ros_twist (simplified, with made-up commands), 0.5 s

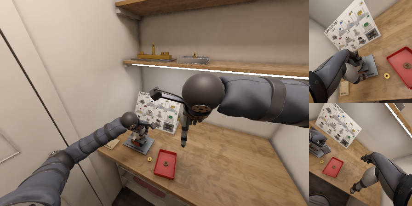R 440 35 382, 0 0 -100, 100 0 0, 96, tips 15 -12 123, 21 106 124, 4 106 125, -13 107 122, -28 104 102. L 531 267 181, 0 0 -100, -99 -13 0, 32, tips 15 -23 124, 24 -70 125, 6 -70 125, -10 -40 67, -21 -39 60. Base. Camera 135 35 653, 81 33 -48, 38 -93 0

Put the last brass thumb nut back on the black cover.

right_twist: {linear: {x: 0.000, y: 0.000, z: 0.000}, angular: {x: 0.00, y: 0.00, z: 0.00}}
right_gripper: {position: 0.096}
right_thumb: {thumb_x: 0.000, thumb_y: 0.000, thumb_z: 0.000}
right_index: {index_x: 0.000, index_y: 0.000, index_z: 0.000}
right_middle: {middle_x: 0.000, middle_y: 0.000, middle_z: 0.000}
right_ring: {ring_x: 0.000, ring_y: 0.000, ring_z: 0.000}
right_little: {little_x: 0.000, little_y: 0.000, little_z: 0.000}
left_twist: {linear: {x: -0.043, y: -0.076, z: -0.198}, angular: {x: 0.00, y: 0.00, z: 0.10}}
left_gripper: {position: 0.032}
left_thumb: {thumb_x: 0.000, thumb_y: 0.000, thumb_z: 0.000}
left_index: {index_x: 0.000, index_y: 0.000, index_z: 0.000}
left_middle: {middle_x: 0.000, middle_y: 0.000, middle_z: 0.000}
left_ring: {ring_x: 0.000, ring_y: 0.000, ring_z: 0.000}
left_little: {little_x: 0.000, little_y: 0.000, little_z: 0.000}
cmd_vel: {linear: {x: 0.000, y: 0.000}, angular: {z: 0.000}}
